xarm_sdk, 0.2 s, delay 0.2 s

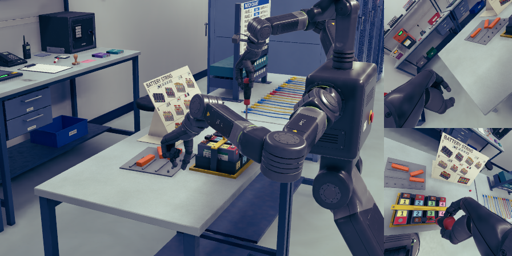R 381 -226 308, -26 16 -95, 81 -49 -31, 29, tips 15 25 124, 23 68 125, 6 71 125, -10 42 56, -22 42 51. L 366 371 201, 0 0 -100, -99 17 0, 6, tips 16 -32 124, 16 -62 126, 6 -43 74, -10 -40 66, -22 -39 59. Base. Camera -306 1658 792, 42 -85 -31, -90 -44 0
right.set_servo_cartesian([381.1, -226.5, 308.1, -161.9, -0.2, 58.9])
right.set_gripper_position(254)
right.move_thumb(14.6, 25.4, 124.2)
right.move_index(23.4, 67.5, 125.2)
right.move_middle(6.2, 70.6, 125.3)
right.move_ring(-10.4, 42.4, 56.0)
right.move_little(-21.8, 41.6, 51.2)
left.set_servo_cartesian([365.6, 370.9, 201.2, 179.9, -0.2, -99.5])
left.set_gripper_position(53)
left.move_thumb(15.5, -31.9, 124.0)
left.move_index(15.9, -62.5, 125.7)
left.move_middle(6.2, -43.3, 73.9)
left.move_ring(-9.8, -40.4, 65.6)
left.move_little(-21.6, -39.3, 59.5)
base.move(0.0, 0.0, 0.0)

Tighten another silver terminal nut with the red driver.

right.set_servo_cartesian([380.1, -227.9, 308.7, -161.7, 0.1, 6.4])
right.set_gripper_position(125)
right.move_thumb(15.6, 38.4, 121.3)
right.move_index(22.6, 63.1, 124.2)
right.move_middle(6.2, 63.4, 123.2)
right.move_ring(-10.4, 43.3, 56.0)
right.move_little(-21.1, 40.8, 51.5)
left.set_servo_cartesian([365.7, 371.3, 201.1, 179.9, -0.2, -99.5])
left.set_gripper_position(55)
left.move_thumb(15.4, -31.7, 124.0)
left.move_index(15.8, -62.4, 125.7)
left.move_middle(6.1, -43.3, 74.0)
left.move_little(-21.1, -39.4, 58.8)
base.move(0.1, 0.1, 0.0)
